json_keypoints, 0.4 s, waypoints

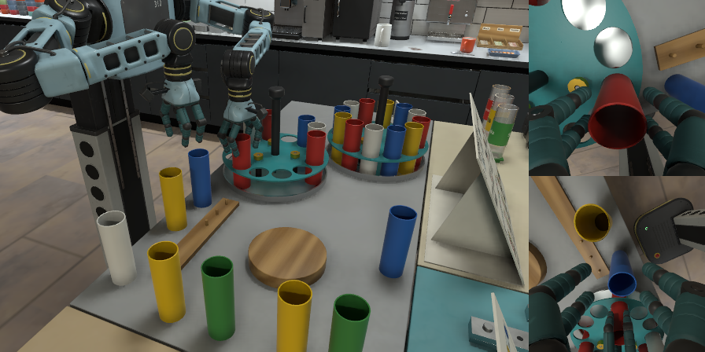R 348 -220 216, -1 0 -100, -89 45 1, 54, tips 18 -35 131, 19 35 131, -19 35 131, -19 -35 131. L 420 -62 131, 0 0 -100, -36 -93 0, 55, tips 19 36 131, 19 -35 131, -19 -35 131, -19 35 131. Base. Camera 854 -936 593, -33 80 -50, 92 39 0
{"right": {"points": [349.2, -219.3, 336.5, 381.3, -236.3, 216.3, 315.2, -203.2, 216.7], "thumb": [18.4, -35.0, 131.2], "index": [18.6, 35.1, 130.9], "middle": [-18.6, 34.9, 131.1], "ring": [-18.6, -34.9, 130.8]}, "left": {"points": [419.4, -61.4, 250.6, 406.6, -96.4, 130.6, 433.2, -26.6, 130.6], "thumb": [18.6, 35.6, 131.2], "index": [18.6, -35.3, 131.4], "middle": [-18.6, -35.4, 131.4], "ring": [-18.6, 35.1, 131.0]}, "base": [0.0, 0.0, 0.000]}

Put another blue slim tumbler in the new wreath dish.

{"right": {"points": [357.6, -181.0, 307.3, 391.2, -195.6, 187.3, 323.7, -166.1, 187.4], "thumb": [18.3, -35.3, 131.5], "index": [18.6, 34.9, 130.9], "middle": [-18.6, 34.6, 130.9], "ring": [-18.6, -34.4, 130.7]}, "left": {"points": [419.8, -60.9, 301.3, 407.0, -95.8, 181.3, 433.6, -26.2, 181.3], "thumb": [18.6, 35.5, 131.2], "index": [18.6, -35.1, 131.5], "middle": [-18.6, -35.2, 131.5], "ring": [-18.6, 35.3, 131.5]}}
